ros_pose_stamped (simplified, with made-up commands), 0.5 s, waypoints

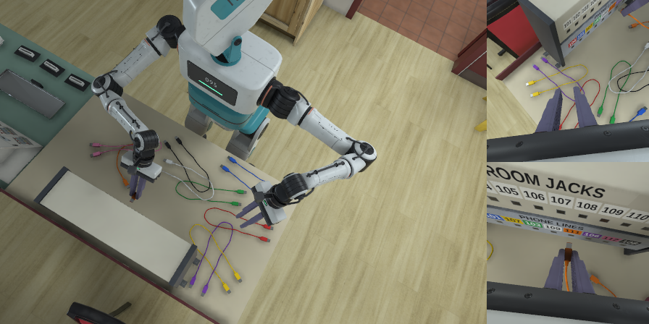R 559 -33 914, 49 5 -87, 11 -99 1, 14. L 445 345 1030, 42 -27 -87, -54 -84 -1, 24. Base. Camera 710 347 2099, -38 -10 -92, -54 83 13
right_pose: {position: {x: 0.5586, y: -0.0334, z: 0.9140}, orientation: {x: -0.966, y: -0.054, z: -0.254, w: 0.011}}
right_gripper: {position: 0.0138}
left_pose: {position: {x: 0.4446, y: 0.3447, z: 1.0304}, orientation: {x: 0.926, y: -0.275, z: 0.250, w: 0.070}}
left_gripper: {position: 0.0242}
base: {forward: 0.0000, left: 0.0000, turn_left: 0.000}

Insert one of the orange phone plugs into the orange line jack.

right_pose: {position: {x: 0.5675, y: -0.0342, z: 0.8760}, orientation: {x: -0.965, y: -0.035, z: -0.258, w: 0.008}}
right_gripper: {position: 0.0001}
left_pose: {position: {x: 0.4445, y: 0.3442, z: 1.0308}, orientation: {x: 0.926, y: -0.275, z: 0.250, w: 0.071}}
base: {forward: -0.0002, left: 0.0000, turn_left: 0.000}
